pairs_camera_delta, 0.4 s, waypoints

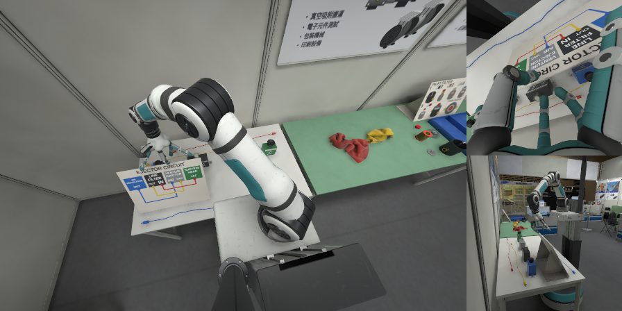R -329 13 775, 8 69 72, -33 -66 68, 40, tips 0 -28 147, 113 -37 129, 16 23 146, -16 23 146, -113 -37 129. Base. Camera 976, 0 -51 -86

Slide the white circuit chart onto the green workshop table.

position x=-56 y=+15 z=+3 rotation rx=-0.6 ry=+4.2 rz=+6.2 grip=+1 thumb thumb_x=+0 thumb_y=+0 thumb_z=+0 index index_x=+1 index_y=+0 index_z=+0 middle middle_x=+0 middle_y=+0 middle_z=+0 ring ring_x=+0 ring_y=+0 ring_z=+0 little little_x=-1 little_y=+0 little_z=+0
